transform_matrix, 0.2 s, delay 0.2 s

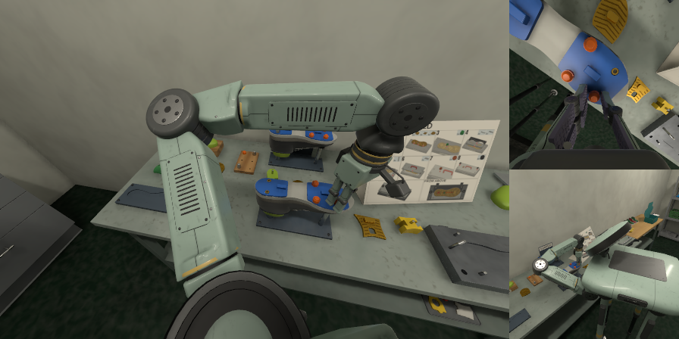R 435 -281 990, 0 0 -100, 28 -96 0, 23. Base. Head -12 45. Camera 235 -17 1350, 69 -15 -71, -21 -98 0
matrix: 0.961 0.278 0.004 0.435 0.278 -0.961 0.001 -0.281 0.004 0.000 -1.000 0.990; gripper: 0.023
base: 0.000 0.000 0.000
head: -0.208 0.785

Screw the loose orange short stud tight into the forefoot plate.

matrix: 0.395 0.919 0.002 0.435 0.919 -0.395 0.004 -0.281 0.004 0.000 -1.000 0.991
head: -0.211 0.784
